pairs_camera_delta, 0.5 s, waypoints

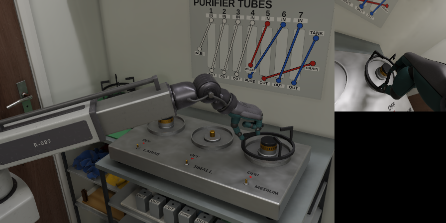R 258 69 1058, 23 86 46, 96 -29 6, 17, tips 15 20 122, 15 71 123, 7 33 70, -8 29 64, -17 31 56. Base. Camera 706, -7 -90 -44

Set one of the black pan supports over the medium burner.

position x=-3 y=+4 z=+3 rotation rx=+0.1 ry=+1.4 rz=-1.8 grip=-15 thumb thumb_x=+5 thumb_y=+40 thumb_z=-18 index index_x=+8 index_y=-43 index_z=-17 middle middle_x=+0 middle_y=+0 middle_z=+0 ring ring_x=+0 ring_y=+0 ring_z=-1 little little_x=+1 little_y=+0 little_z=+0 | base forward=+0 left=+0 turn_left=+0.0
